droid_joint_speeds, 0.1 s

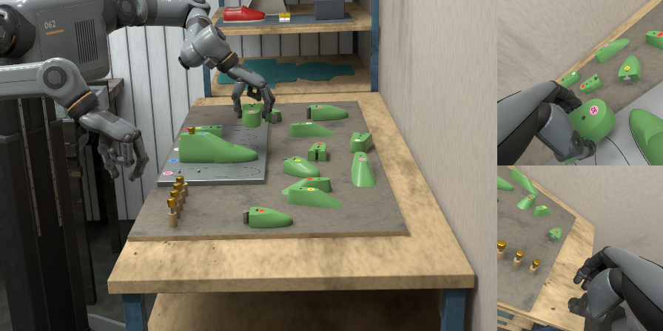R joints 15 78 -18 119 67 -56 19, 562 -317 169, 1 0 -100, 94 35 1, 23, tips 17 27 123, 25 67 125, 6 66 124, -13 40 67. L joints 18 83 -40 139 31 -82 95, 477 290 131, -1 1 -100, -87 -50 0, 48, tips 17 -14 124, 26 -78 125, 6 -79 124, -14 -43 56. Torso joints 716. Base. Camera 1510 -1319 634, -52 79 -32, 84 53 -4

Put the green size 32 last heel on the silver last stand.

[-0.01, 0.00, 0.00, 0.00, 0.00, 0.01, 0.00, 0.76, 0.000, 0.000, 0.000, 0.000, 0.000, 0.000, 0.000, 0.000, 0.000, 0.000, 0.000, 0.000, 0.23, -0.13, -0.26, 0.09, -0.07, 0.62, -0.99, 0.65, 0.000, 0.000, 0.000, 0.000, 0.000, 0.000, 0.000, 0.000, 0.000, 0.000, 0.000, 0.000, 0.002, 0.000, 0.000, 0.00]
